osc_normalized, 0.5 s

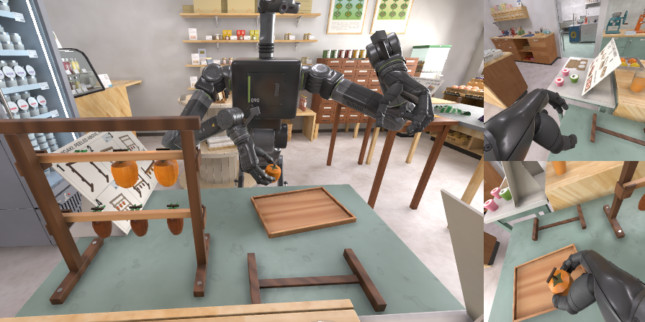R 410 25 146, -20 75 -63, 87 -16 -46, 45, tips 15 16 124, 23 75 125, 6 78 125, -10 43 56, -22 42 51. L 521 304 341, 36 -35 -86, -71 -71 0, 51, tips 15 -14 125, 24 -80 125, 6 -80 126, -10 -40 66, -21 -39 59. Base. Camera 1063 -20 491, -90 -7 -43, -8 100 -1

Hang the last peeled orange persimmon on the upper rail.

[0.269, -0.651, 0.195, -0.123, 0.103, -0.311, 0.36, 0.000, 0.000, 0.000, 0.000, 0.000, 0.000, 0.000, 0.000, 0.000, 0.000, 0.000, 0.000, 0.000, 0.000, 0.000, 0.002, 0.000, -0.001, 0.000, 0.000, 0.000, -0.07, 0.000, 0.000, 0.000, 0.000, 0.000, 0.000, 0.000, 0.000, 0.000, 0.000, 0.000, 0.000, 0.000, 0.000, 0.000, 0.000, 0.000, 0.000]
